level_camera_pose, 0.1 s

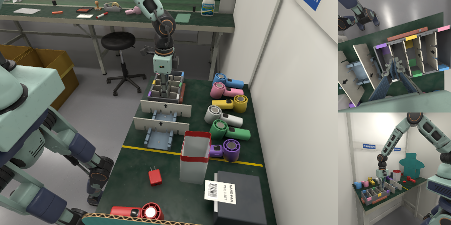R -23 510 631, -1 100 1, 17 -1 99, 2. Base. Camera 1362, -1 71 71, 100 1 0
R494628408499600501517499599002 B500500500

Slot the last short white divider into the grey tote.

R494628408499600501517499599012
